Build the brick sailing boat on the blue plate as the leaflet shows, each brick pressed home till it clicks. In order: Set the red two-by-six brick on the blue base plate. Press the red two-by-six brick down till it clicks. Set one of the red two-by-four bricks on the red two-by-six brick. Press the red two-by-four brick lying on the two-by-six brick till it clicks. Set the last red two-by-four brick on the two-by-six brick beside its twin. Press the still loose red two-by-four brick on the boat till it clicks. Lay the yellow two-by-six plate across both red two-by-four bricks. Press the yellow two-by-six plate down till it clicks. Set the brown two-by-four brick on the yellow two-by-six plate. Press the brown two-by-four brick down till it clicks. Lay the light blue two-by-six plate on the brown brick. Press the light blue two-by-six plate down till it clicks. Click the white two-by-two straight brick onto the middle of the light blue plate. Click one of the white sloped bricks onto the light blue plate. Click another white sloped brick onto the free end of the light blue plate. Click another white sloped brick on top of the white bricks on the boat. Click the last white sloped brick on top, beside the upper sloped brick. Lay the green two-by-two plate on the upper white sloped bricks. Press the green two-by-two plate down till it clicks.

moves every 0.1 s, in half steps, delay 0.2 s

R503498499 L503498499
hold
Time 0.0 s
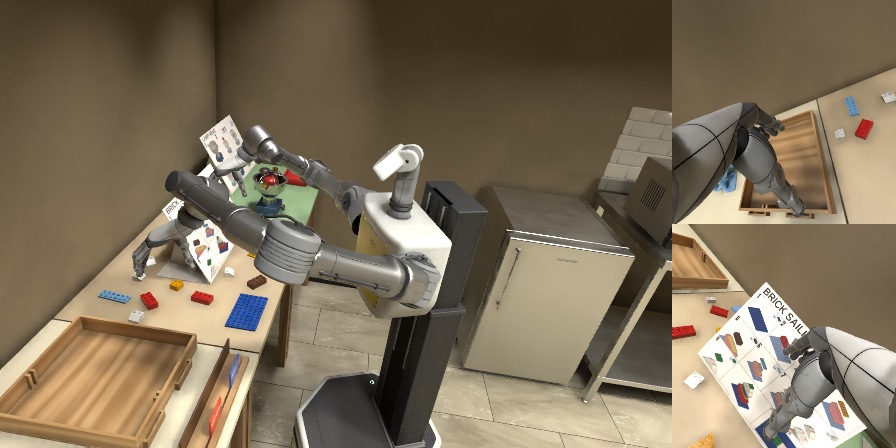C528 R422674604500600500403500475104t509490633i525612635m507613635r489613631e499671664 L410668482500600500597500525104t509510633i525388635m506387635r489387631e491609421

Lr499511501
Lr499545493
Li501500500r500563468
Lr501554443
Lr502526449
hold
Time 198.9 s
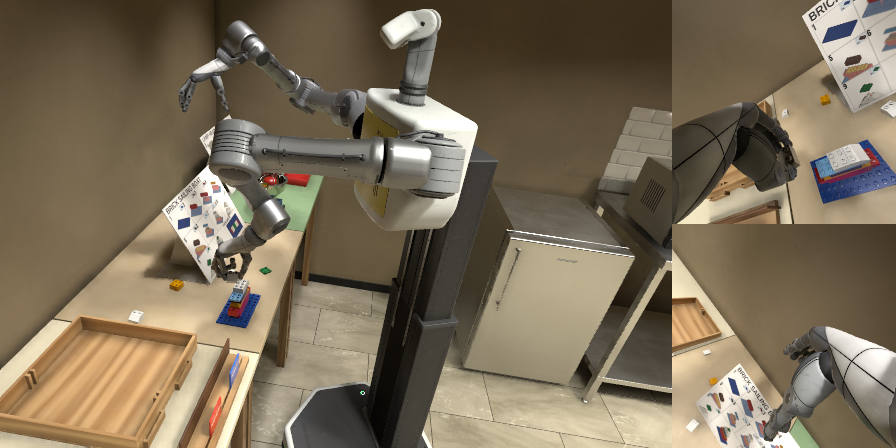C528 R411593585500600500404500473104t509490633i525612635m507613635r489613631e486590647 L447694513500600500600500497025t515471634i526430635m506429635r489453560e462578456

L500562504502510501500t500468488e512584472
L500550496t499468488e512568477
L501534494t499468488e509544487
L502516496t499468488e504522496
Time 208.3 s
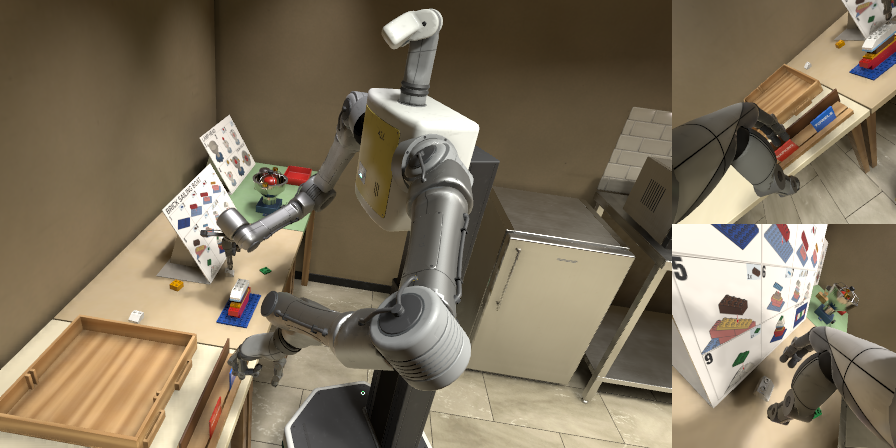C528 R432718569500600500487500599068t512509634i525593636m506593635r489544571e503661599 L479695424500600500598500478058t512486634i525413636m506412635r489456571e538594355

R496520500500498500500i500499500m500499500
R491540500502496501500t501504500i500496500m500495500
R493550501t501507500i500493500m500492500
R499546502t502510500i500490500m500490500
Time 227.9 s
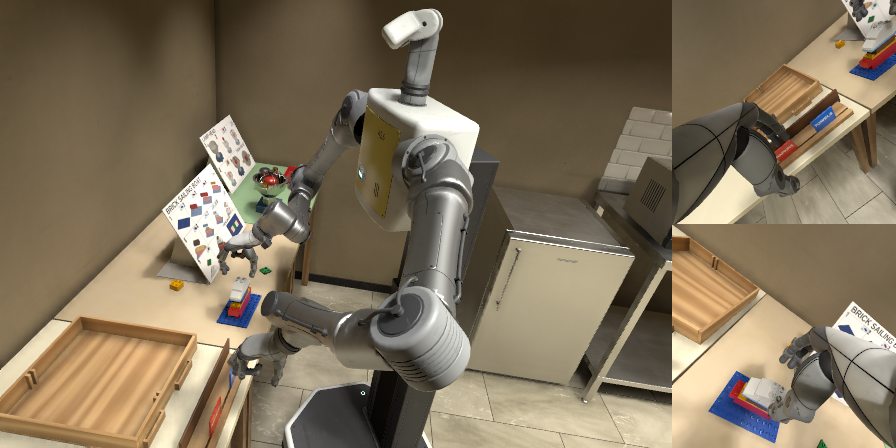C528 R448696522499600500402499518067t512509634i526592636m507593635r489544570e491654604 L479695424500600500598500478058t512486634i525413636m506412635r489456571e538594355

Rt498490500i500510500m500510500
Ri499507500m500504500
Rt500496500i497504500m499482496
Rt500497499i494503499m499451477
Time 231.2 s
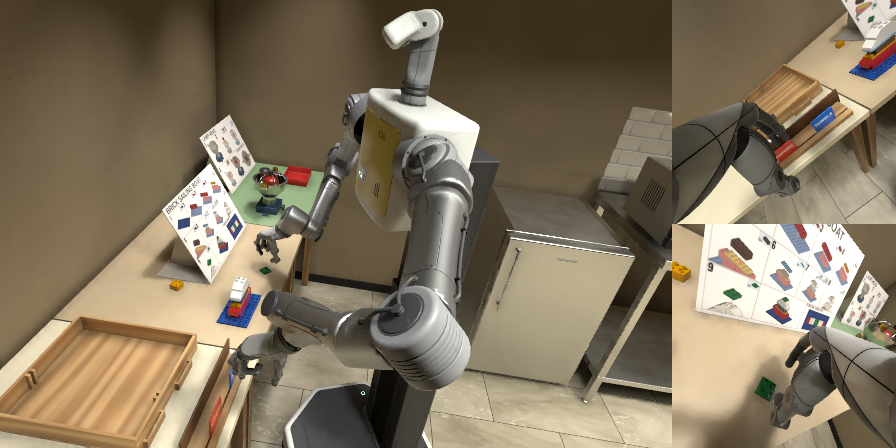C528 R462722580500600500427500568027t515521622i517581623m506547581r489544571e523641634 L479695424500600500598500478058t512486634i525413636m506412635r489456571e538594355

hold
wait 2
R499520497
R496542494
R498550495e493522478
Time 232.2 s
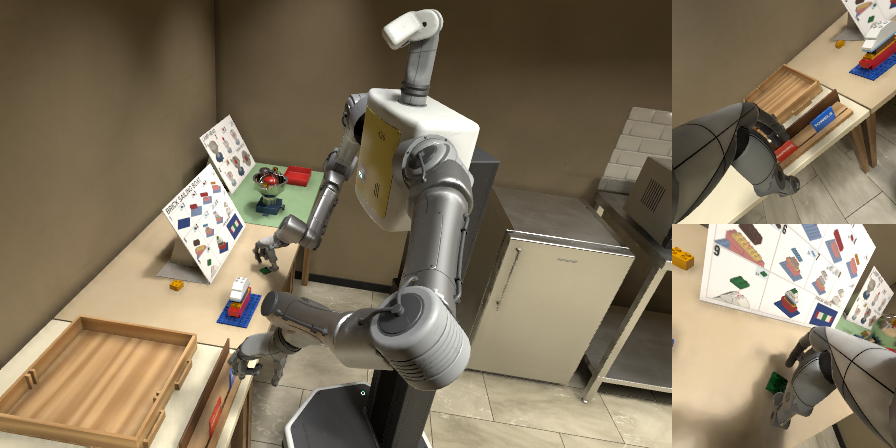C528 R462732579500600500427500568027t515521622i517581623m506547581r489544571e522645629 L478695424500600500598500478058t512486634i525413636m506412635r489456571e538594355

R502504501
hold
hold
Rt500501500i500499500
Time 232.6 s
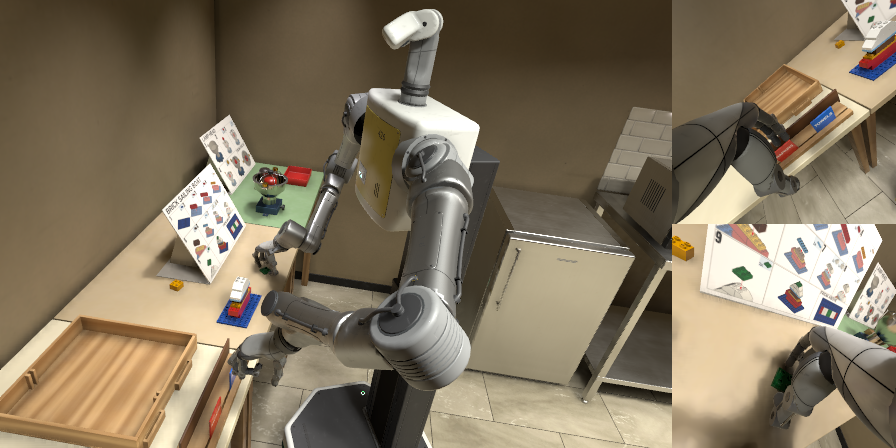C528 R461735579500600500427500568027t515521622i517581623m506547581r489544571e522646629 L479695424500600500598500478058t513486634i525413636m506412635r489456571e538594355

Rt501504500i501496500
hold
Rt501504500i501496500
Rt501504500i500496500
Rt501504500i500496500
Rt501504501i500496501
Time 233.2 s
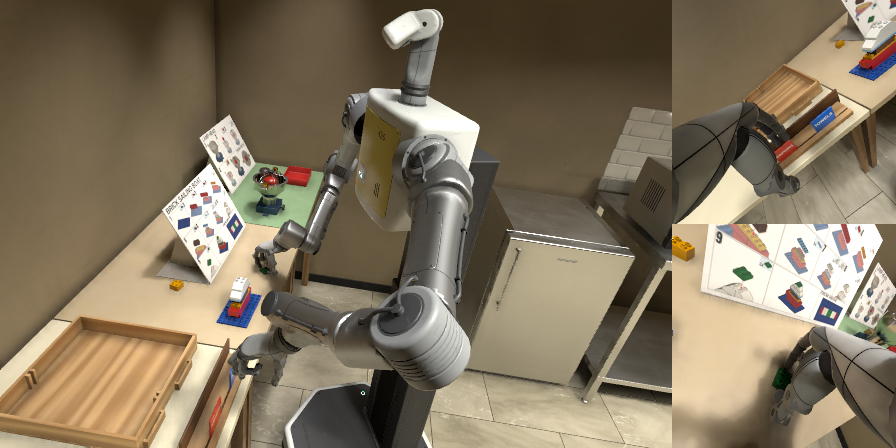C528 R461735579500600500427500568021t515525622i518577623m506547581r489544571e522646629 L479695424500600500598500478058t512486634i525413636m506412635r489456571e538594355

Rt500504501i500496501
Rt501504500i501496500
Rt500501500i500497500
R502500501t500503499i500497499m500500499
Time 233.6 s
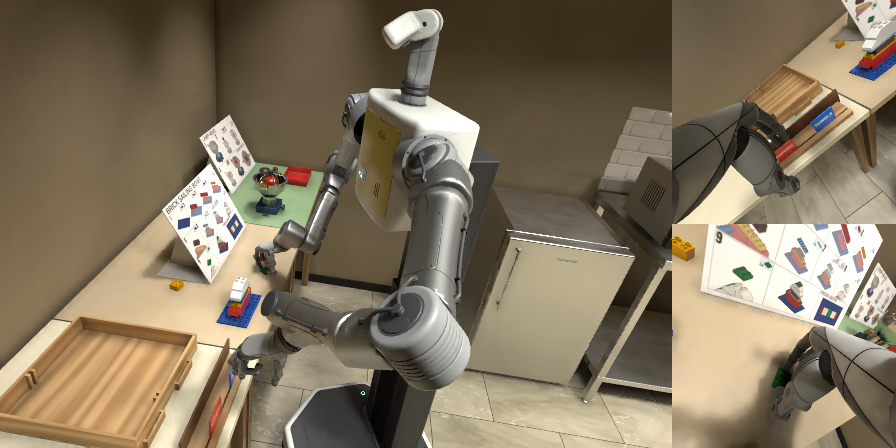C528 R461734579500600500427500568014t516530623i518572624m506547580r489544571e522646629 L479695424500600500598500478058t512486634i525413636m506412635r489456571e538594355

R502502501t500505498i500495498m500500496r500500497
hold
R502502501t501506499m500500497r500500497
R502504501m500500497r500500497
R502502501m500500497r500500497
Rm500500497r500500497
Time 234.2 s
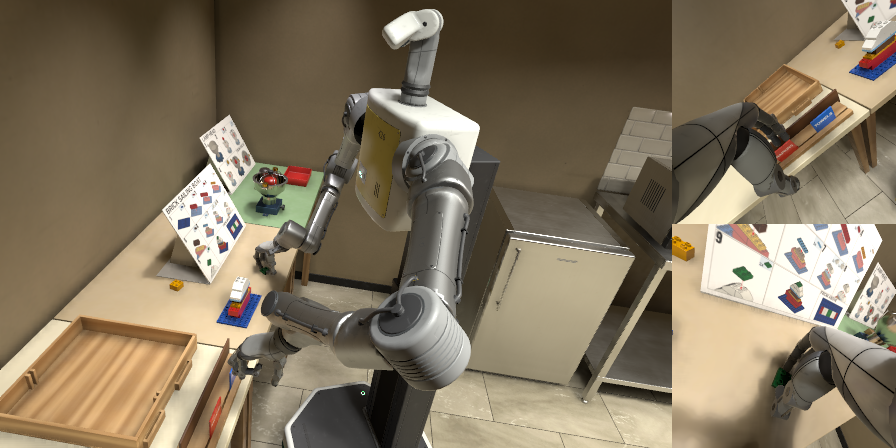C528 R461735579500600500427500568013t516530622i518571623m507547576r489544567e522646629 L479695424500600500598500478058t512486634i525413636m506412635r489456571e538594355

Rm500500497r500501497
hold
hold
hold
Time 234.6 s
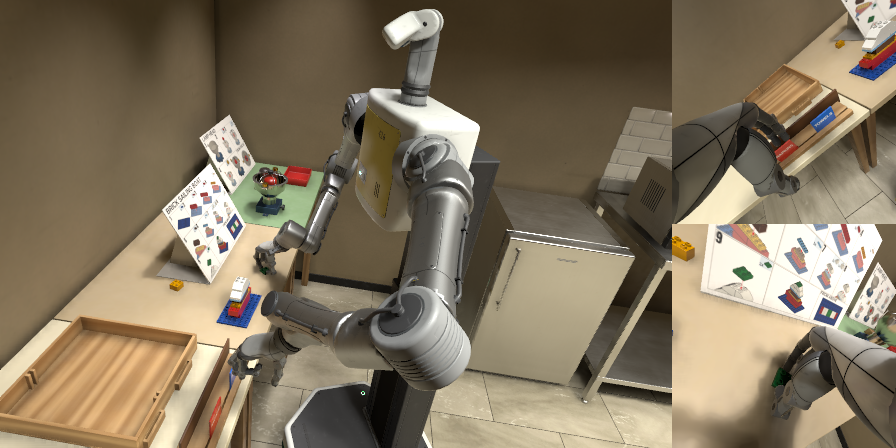C528 R461735579500600500427500568013t516530622i518571623m507547572r489545563e522646629 L479695424500600500598500478058t512486634i525413636m506412635r489456571e538594355

hold
R502494501
R502486501
R501474498
R500462496500496500500
R497452485499492502500
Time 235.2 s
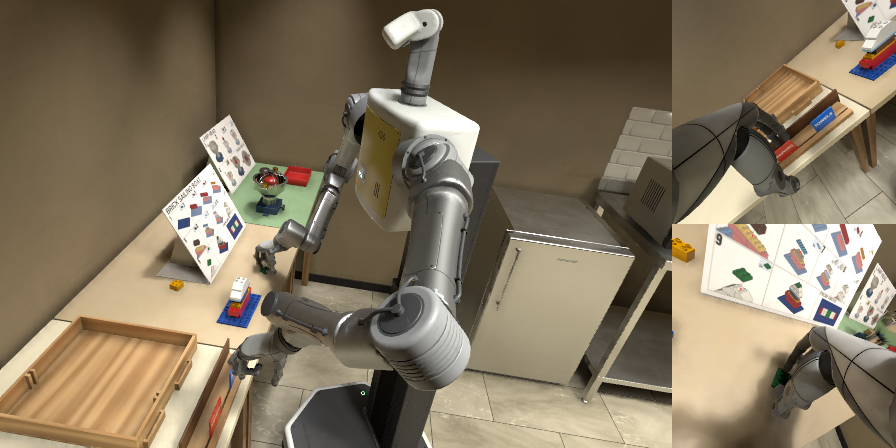C528 R461733579500600500427500568012t516531623i518572624m507547572r489545563e523645629 L479695424500600500598500478058t512486634i525413636m506412635r489456571e538594355

R494446472498488504500e484488510
R490442457498484504500e476494503
R488440444498482504500e472500497
R487442437496480503500e472506488
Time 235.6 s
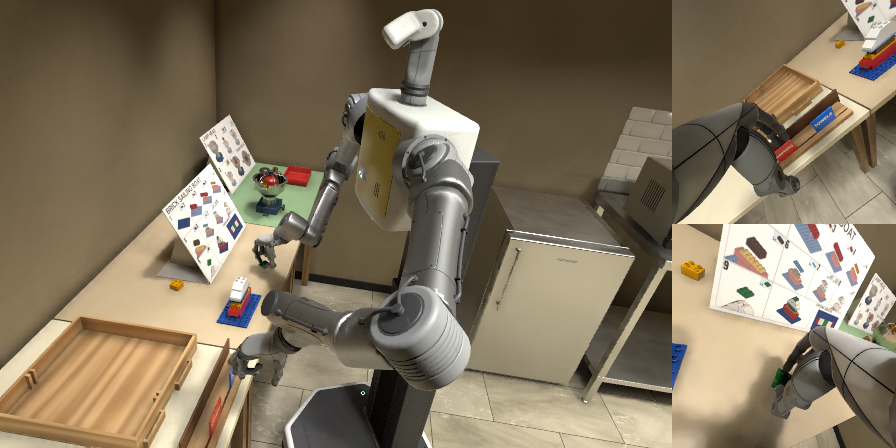C528 R460723574498600499422499563012t516531623i518572624m507547572r489545563e520643632 L479695424500600500598500478058t513486634i525413636m506412635r489456571e538594355

R487442433496480503500e468508484
R487446428496480503500e465512480
R485448427496480503500e461514476
R483452427495478502500
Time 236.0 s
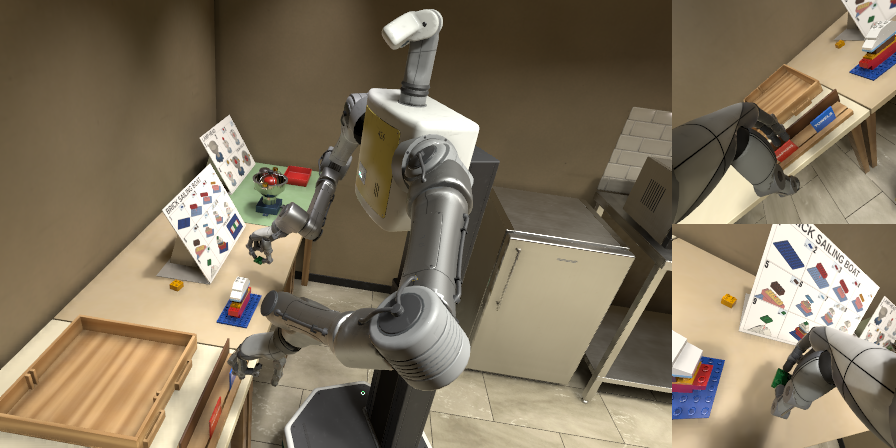C528 R457711561496600497414499552012t516531623i518572624m507547572r489545563e514645628 L479695424500600500598500478058t512486634i525413636m506412635r489456571e538594355

R484454425495478502500
R483460422494476504500
R483466422494476504500e452514462
R482470421494476504500e447512462
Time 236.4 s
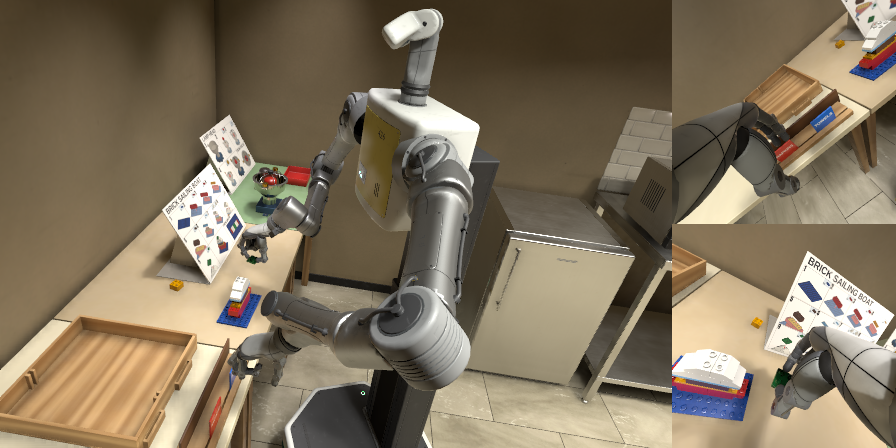C528 R454701545496600493407498538012t516531623i518572624m507547572r489545563e506648622 L479695424500600500598500478058t512486634i525413636m506412635r489456571e538594355

R483478424495476502500e453512460
R486500439495478502500e468508470
R492520458495482502500e481504484
R497532479e495502493
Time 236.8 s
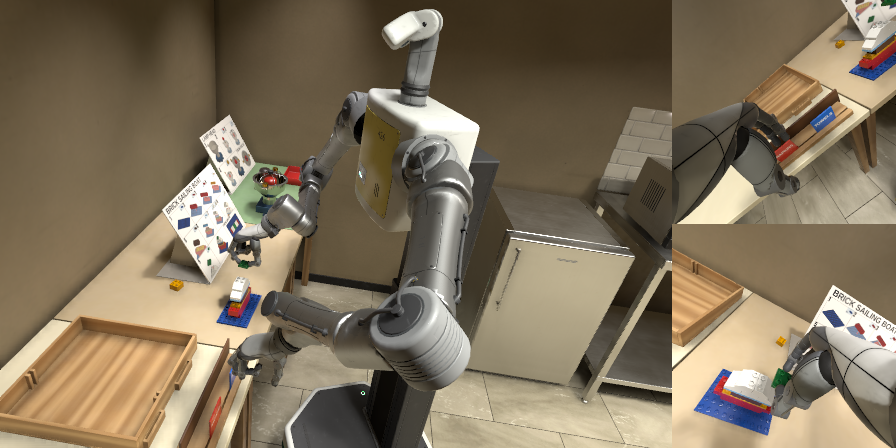C528 R450696530495599490403498523012t516531623i518572624m507547572r489545563e499650616 L479695424500600500598500478058t512486634i525413636m506412635r489456571e538594355

R501532494497496501500
R502522501
hold
hold
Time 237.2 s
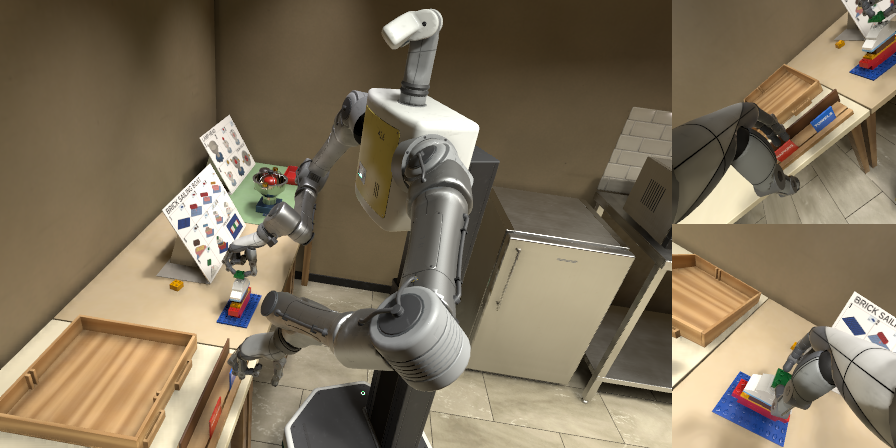C528 R449702524495599487401497515012t516531623i518572624m507547572r489545563e497651613 L479695424500600500598500478058t512486634i525413636m506412635r489456571e538594355

hold
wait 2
R503498504
hold
hold
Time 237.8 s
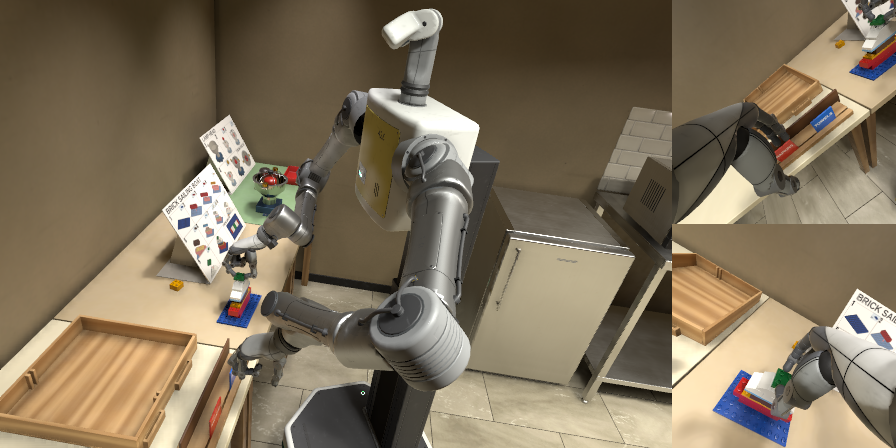C528 R449703524495599487401497515012t516531623i518572624m507547572r489545563e497651613 L479695424500600500598500478058t512486634i525413636m506412635r489456571e538594355

hold
R502502501497500501500
R502506501496500503500
R504506502
R503506504
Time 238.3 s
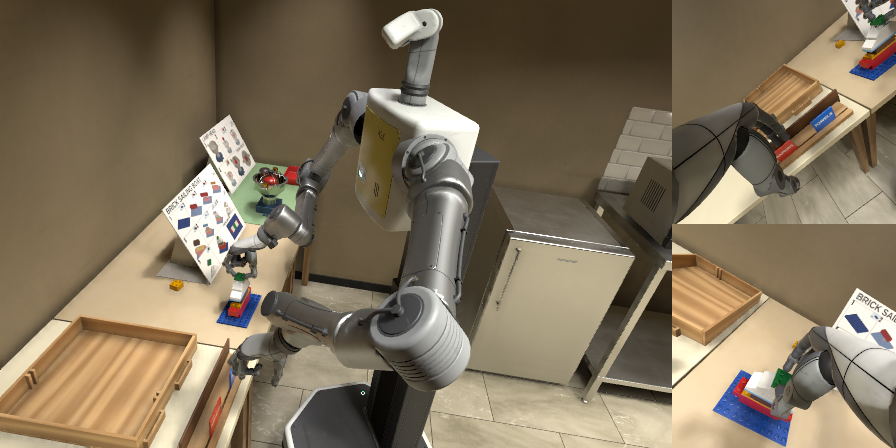C528 R449703524495599486401497515012t516531623i518572624m507547572r489545563e498651614 L479695424500600500598500478058t512486634i525413636m506412635r489456571e538594355

R501508503
R502508501
R502506501
hold
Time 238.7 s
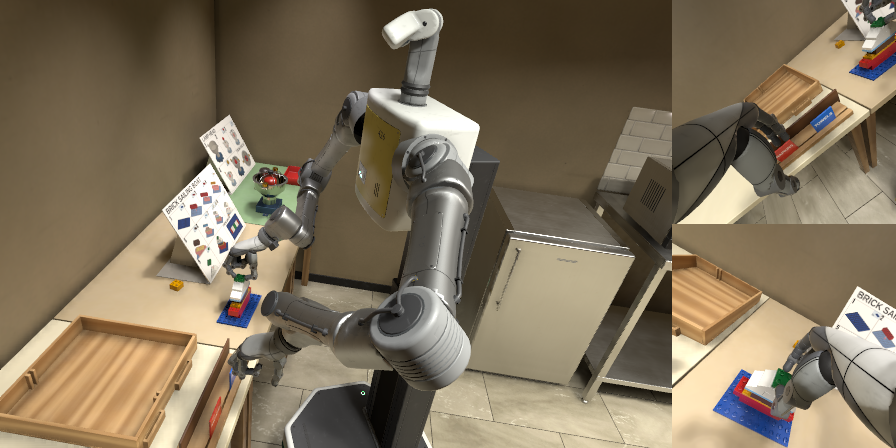C528 R449705524494599485401496515012t516531622i518572624m507547572r489545563e499651614 L479695424500600500598500478058t512486634i525413636m506412635r489456571e538594355

hold
R502502501t500502499i500498499
R501500503t500501500i500500501
R501498503500498500500t500499500i500501500
Rt500499500
R502498501t500498500i500502500
R502496501t499495500i499504500m500500503r500499503
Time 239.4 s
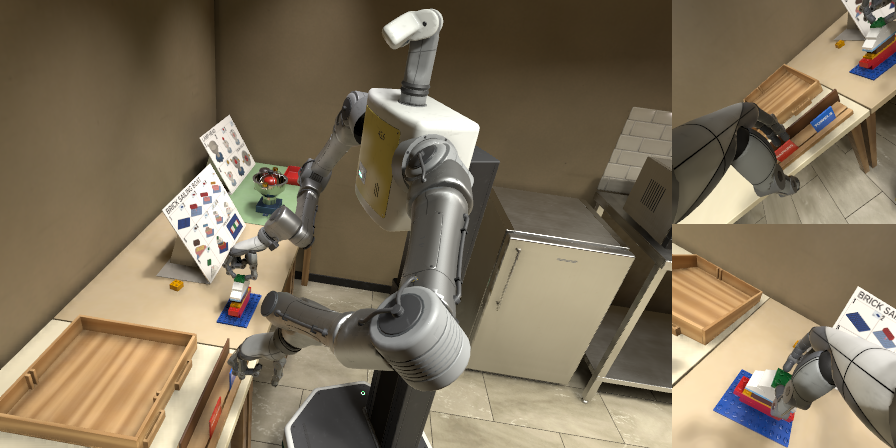C528 R449705525494599486401496514013t516530622i518572624m507547572r489545563e499651614 L479695424500600500598500478058t513486634i525413636m506412635r489456571e538594355

R501492503506500496500t499494500i499505500m500500505r500499505
R500488504515500492500i499503500m500500506r500499506
R498488504520502492500i500501500m500500505r500500505
R498490504520500492500r500500503
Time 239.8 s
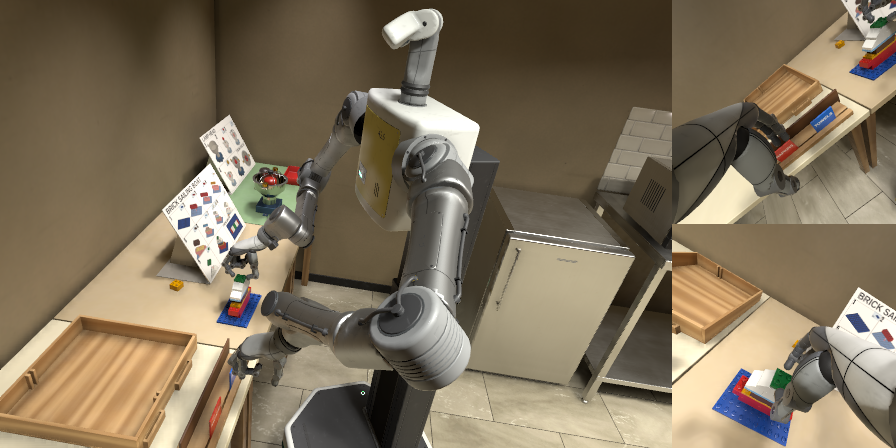C528 R449704525496599488401497514020t516525622i517577624m507547575r489544567e498651614 L479695424500600500598500478058t512486634i525413636m506412635r489456571e538594355

R501494503513500496500m500500502r500500502
hold
Rm500500501
hold
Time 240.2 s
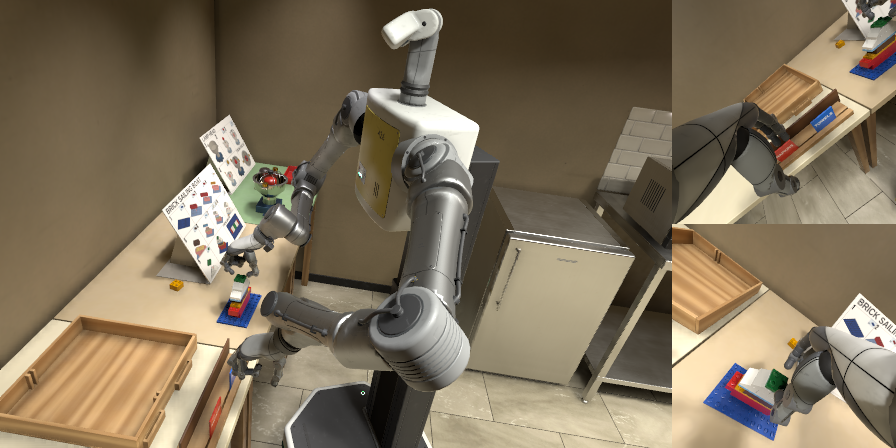C528 R449702526500600500401500514022t515524622i517577624m507547580r489544571e494653609 L478695424500600500598500478058t512486634i525413636m506412635r489456571e538594355

Rt500502500i500498500
R500498500t501505500i501495500
Rt501509500i501492500
R499498502501502498500t502510500i501490500
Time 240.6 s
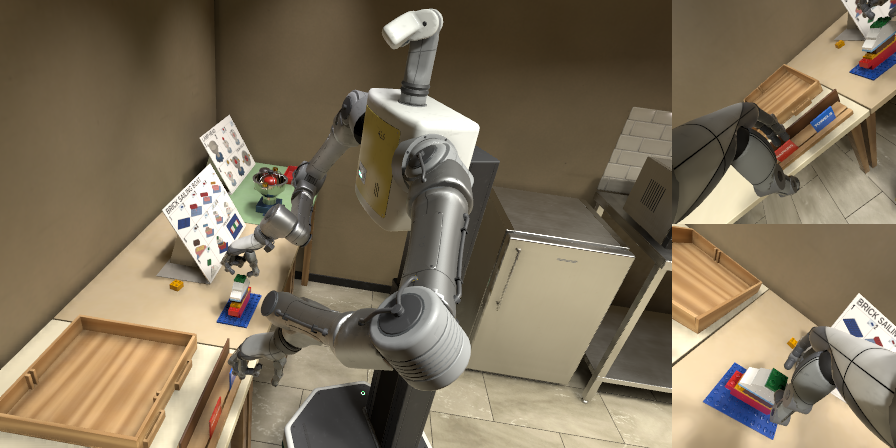C528 R449702526500600500401500514021t515525622i517576624m507547580r489544571e494653609 L479695424500600500598500478058t512486634i525413636m506412635r489456571e538594355

R501498503t502511500i501489500
R502498501500500500500t501506499i501494498m500500499r500500499
Rt500501500i500499500m500500501r500500501
Rt500501500i500498500m500500501r500500501
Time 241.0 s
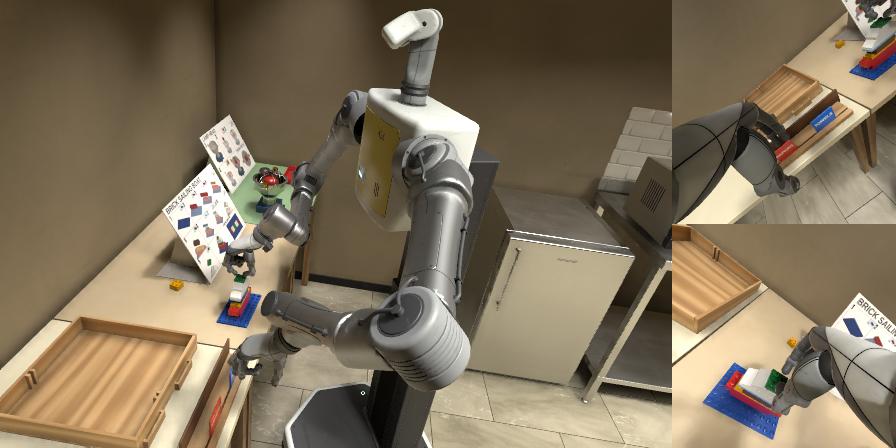C528 R449702526501600500401501515002t518537622i519564624m507547580r489544571e494653608 L479695424500600500598500478058t512486634i525413636m506412635r489456571e538594355

Rt501506498i501495498m500500499r500500499
Rt502515495i503486493m500500497r500500497
R501500503t500501501i500499501m500501500r500499500
R501504503t500502500i500498500m500500501r500499500
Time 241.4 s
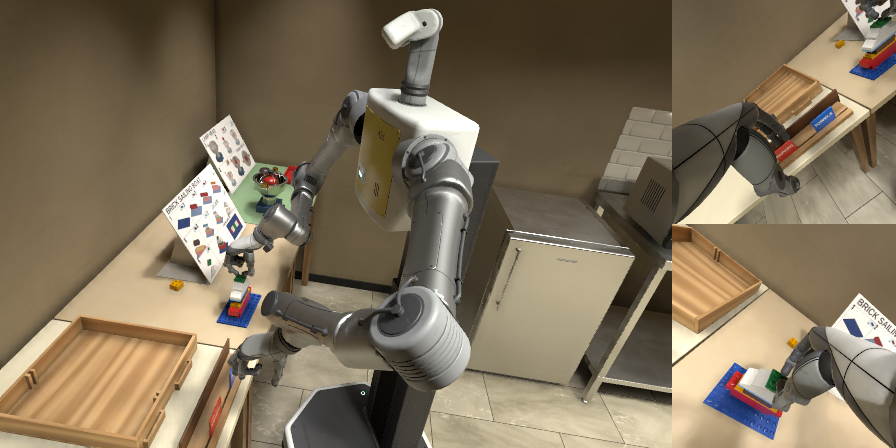C528 R449702526501600500401501515000t518540621i519561622m507547579r489544571e494653608 L479695424500600500598500478058t512486634i525413636m506412635r489456571e538594355

R502510501t499495502i499505503m500500502r500500502
R502512501i499503501e495500497
R502512501
R503514504t499497501i498504502
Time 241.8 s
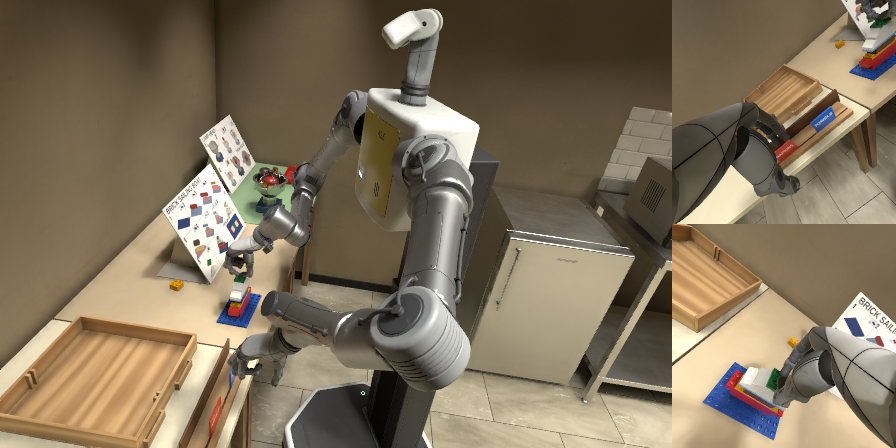C528 R449704526500600500401500515000t518542621i520559622m507547580r489543571e494653608 L479695424500600500598500478058t512486634i525413636m506412635r489456571e538594355

R503516504t499497502i498505503
R501516503t499496502
Rt499499501i499503502
R502508501t500502500i500499501m500500498r500500498
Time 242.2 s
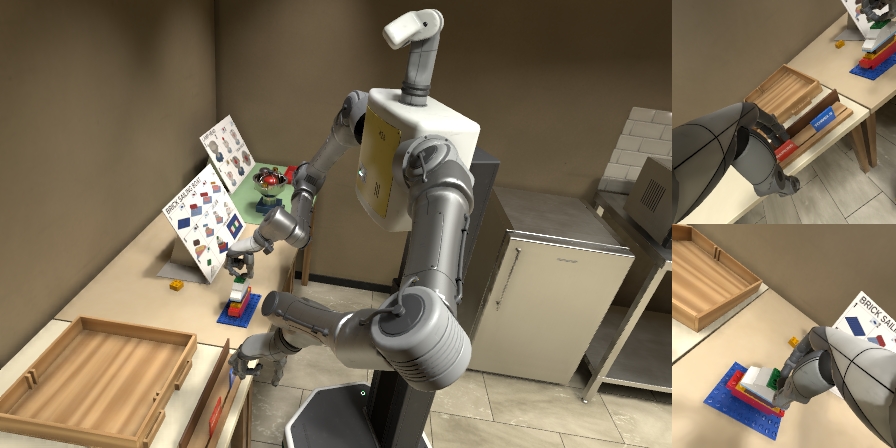C528 R449704526500600499401500515000t518542621i520559621m507547580r489543572e494653609 L479695424500600500598500478058t512486634i525413636m506412635r489456571e538594355

R502502501t500505499i500496499m500500496r500500497
R502498501t500507498i501495498r500500497
R503492504t500505499i501496499m500500497r500500497
R503484504t500502500i500499500m500500497r500500497
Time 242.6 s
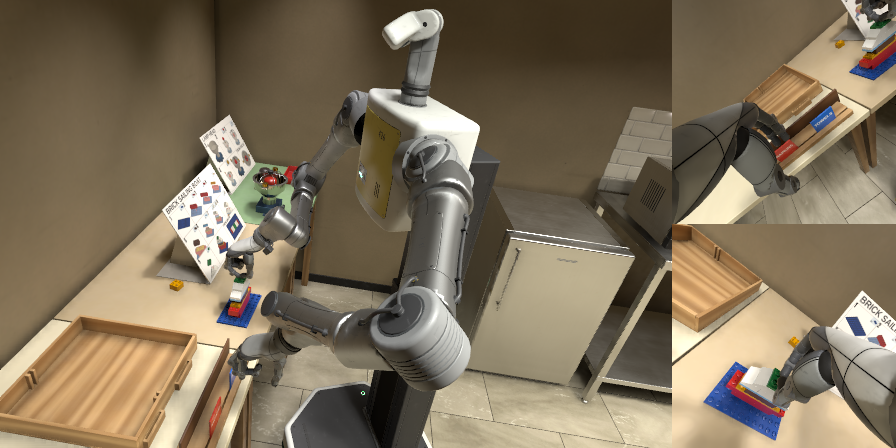C528 R449704526501600500401501515000t519544620i520557621m507547577r489543569e494653608 L478695424500600500598500478058t512486634i525413636m506412635r489456571e538594355

R504476502t499495502i499505503m500499503r500500503
R502466501
R502474501m500500505
Re489494499
